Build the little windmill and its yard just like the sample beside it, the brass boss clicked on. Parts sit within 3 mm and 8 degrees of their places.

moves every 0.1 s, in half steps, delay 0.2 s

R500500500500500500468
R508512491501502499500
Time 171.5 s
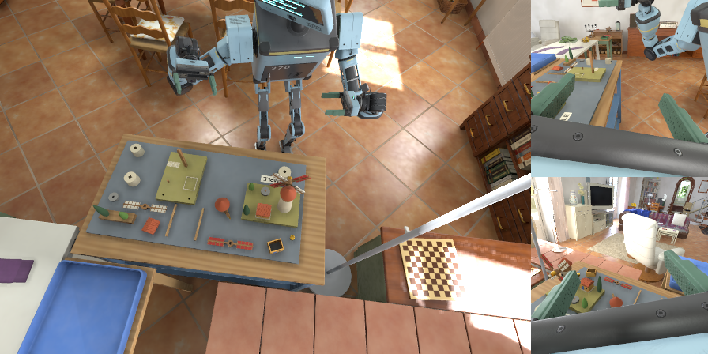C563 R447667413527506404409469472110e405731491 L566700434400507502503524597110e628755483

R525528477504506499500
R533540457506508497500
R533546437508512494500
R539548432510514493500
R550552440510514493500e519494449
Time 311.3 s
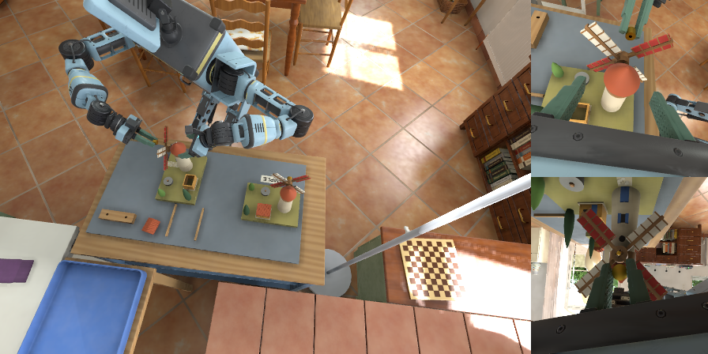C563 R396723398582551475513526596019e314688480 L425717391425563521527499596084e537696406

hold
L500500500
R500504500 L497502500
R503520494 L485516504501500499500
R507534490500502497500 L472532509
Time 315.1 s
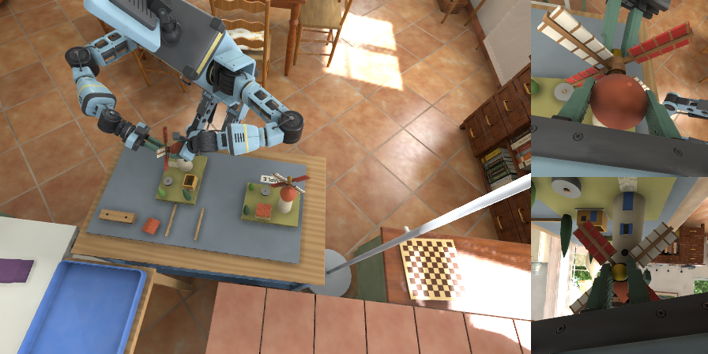C563 R402730395583550474514526596019e318693475 L414729395427563526532498595062e529694397

R507496501 L499504501
R501496501500500500500 L503502500
R497496503
R496496501
hold
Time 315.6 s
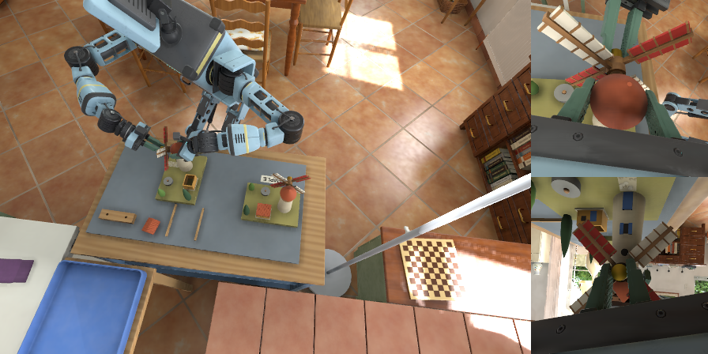C563 R402730395582551474514526596019e318692476 L414730396426562527533498595062e530694398

L501502499500500497500
hold
hold
R496496501499500499513
hold
R497500500
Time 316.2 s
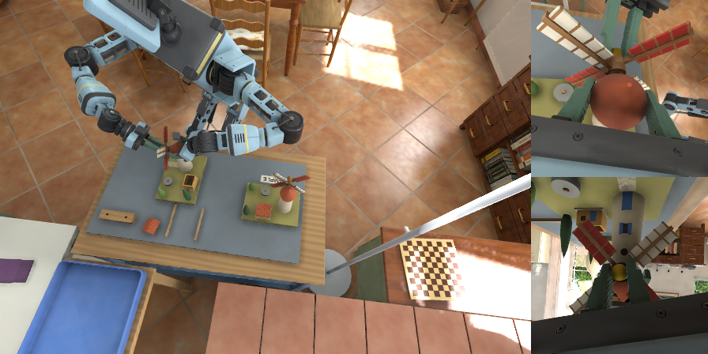C563 R402730395582550474514526596021e317692476 L414730396427563527533498594062e529694398

hold
R493498502
R480492506
R469488506
R465486508
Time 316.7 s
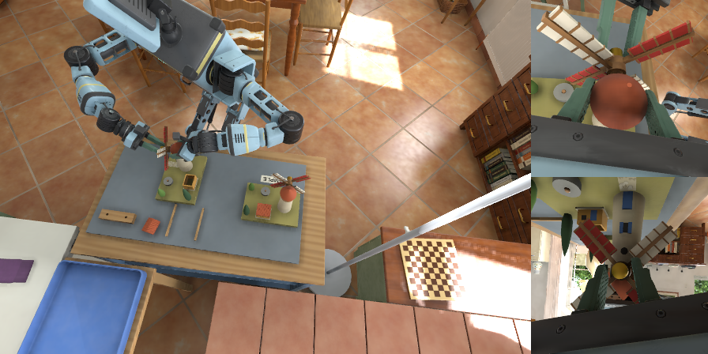C563 R400729396583550474514526595032e316692477 L414730396427563527533497594062e529694398

R472488506
hold
R499500501
hold
hold
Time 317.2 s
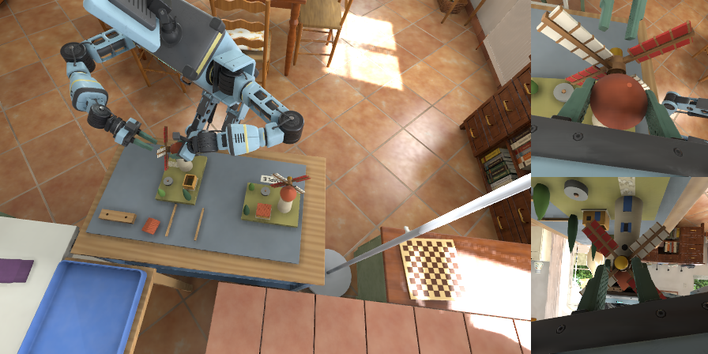C563 R394726397583550474514527595032e313691480 L414730396427563527533498595062e529694398

L499500499500500503500
L497502500499500504500
L494500500
hold
hold
